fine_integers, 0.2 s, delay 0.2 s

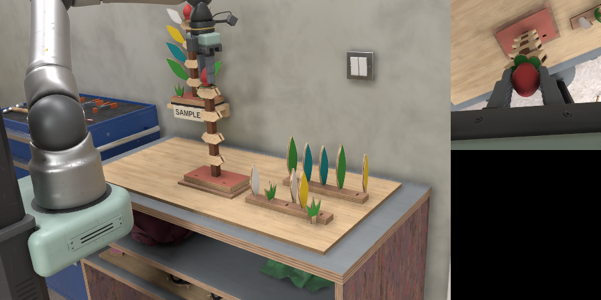R 516 26 326, 0 0 -100, -34 -94 0, 33. Base. Camera -467 -902 593, 70 63 -33, 65 -76 -8
51600,2574,32551,-30942,5391,-44,3264,0,0,0

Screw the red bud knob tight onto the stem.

51598,2601,32566,-30942,5391,-44,4464,2,23,0
